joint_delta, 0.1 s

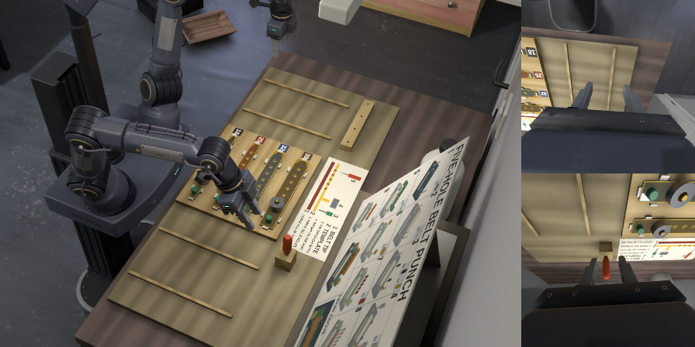R joints -18 22 -8 73 -19 64 6, 582 -207 166, 43 4 -90, -9 100 0, 38. L joints -29 6 -45 74 -15 96 -19, 386 400 194, 0 -1 -100, 0 100 -1, 56. Torso joints 583. Base. Camera 1013 -1101 1524, -27 58 -77, 91 42 1

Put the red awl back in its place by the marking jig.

R496485500521496498505500 L500501500500500499500500 B500500500
